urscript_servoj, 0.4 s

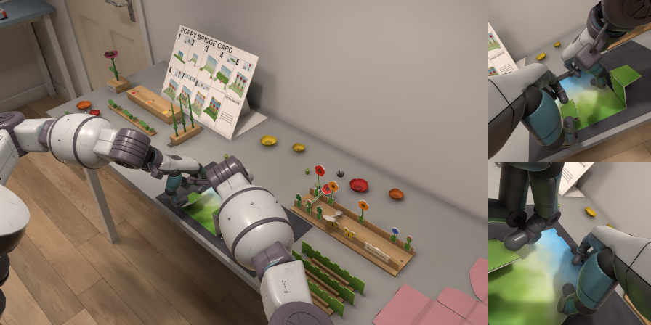R joints 115 14 -86 95 54 -63 45, 750 233 1, 2 2 -100, 75 66 3, 25, tips 24 26 133, 25 90 135, 9 55 93. L joints 87 73 -50 136 51 -81 75, 622 278 60, 3 -14 -99, -97 -23 0, 15, tips 24 -35 133, 26 -86 135, 9 -55 84. Torso joints 290. Base. Camera 322 -577 922, 37 67 -64, 85 -52 -4
servoj([2.0068, 0.2445, -1.5014, 1.6503, 0.9420, -1.0946, 0.7781]) # right
rq_move(201) # right
set_thumb([0.024, 0.026, 0.133]) # right
set_index([0.025, 0.090, 0.135]) # right
set_middle([0.009, 0.055, 0.093]) # right
servoj([1.5178, 1.2655, -0.8733, 2.3777, 0.8931, -1.4173, 1.3167]) # left
rq_move(223) # left
set_thumb([0.024, -0.035, 0.133]) # left
set_index([0.026, -0.086, 0.135]) # left
set_middle([0.009, -0.055, 0.084]) # left
set_torso([0.290])
set_base([0.000, 0.000, 0.0000])

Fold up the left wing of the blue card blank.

servoj([2.0050, 0.2418, -1.5042, 1.6454, 0.9423, -1.0951, 0.7768]) # right
rq_move(198) # right
set_index([0.024, 0.092, 0.136]) # right
servoj([1.5496, 1.3250, -0.8501, 2.3791, 0.9355, -1.4848, 1.2158]) # left
rq_move(229) # left
set_thumb([0.023, -0.037, 0.133]) # left
set_index([0.026, -0.084, 0.134]) # left
set_base([0.000, 0.000, 0.0002])
